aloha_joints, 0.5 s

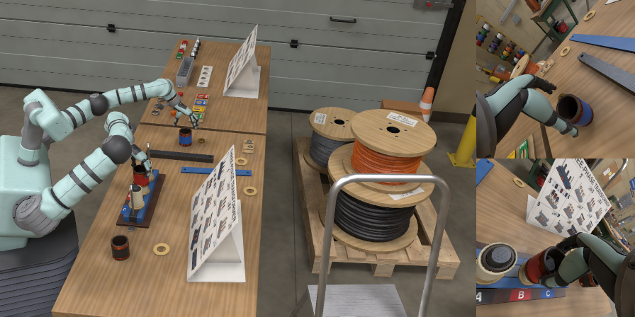R joints 141 25 -96 93 -122 127 -82, 478 29 956, -1 0 -100, 57 -82 0, 52, tips 13 7 105, 18 71 105, 3 72 105. L joints 96 61 -61 44 120 -76 -2, 743 363 916, 0 0 -100, -91 42 0, 81, tips 13 7 104, 18 -86 105, 4 -86 105. Torso joints 123. Base. Camera 235 -1467 2085, 32 75 -58, 93 -35 6
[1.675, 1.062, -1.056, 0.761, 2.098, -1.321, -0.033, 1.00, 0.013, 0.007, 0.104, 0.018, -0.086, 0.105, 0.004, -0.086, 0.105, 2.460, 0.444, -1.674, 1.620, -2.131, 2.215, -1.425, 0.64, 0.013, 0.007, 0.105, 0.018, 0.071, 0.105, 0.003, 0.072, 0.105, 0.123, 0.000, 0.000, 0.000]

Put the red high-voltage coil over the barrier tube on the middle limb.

[1.673, 1.062, -1.056, 0.762, 2.098, -1.320, -0.034, 1.00, 0.013, 0.007, 0.104, 0.018, -0.085, 0.105, 0.004, -0.086, 0.105, 2.393, 0.425, -1.677, 1.648, -2.166, 2.184, -1.353, 0.46, 0.014, 0.024, 0.103, 0.017, 0.060, 0.104, 0.003, 0.066, 0.104, 0.124, 0.000, 0.000, 0.000]
